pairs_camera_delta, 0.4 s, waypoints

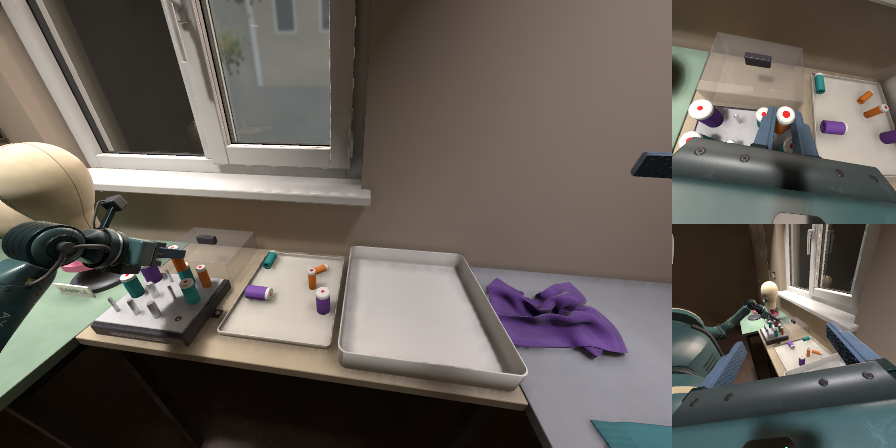R 251 -17 155, -87 -19 46, 48 -57 66, 110. L -381 68 527, 19 19 96, 97 12 -21, 21. Base. Camera 492, 0 -87 -50

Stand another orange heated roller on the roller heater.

R: position x=+0 y=+0 z=+0 | L: position x=-80 y=-1 z=+0 rotation rx=+0.0 ry=-5.8 rz=-3.2 grip=-21 | base forward=+0 left=+0 turn_left=+0.0
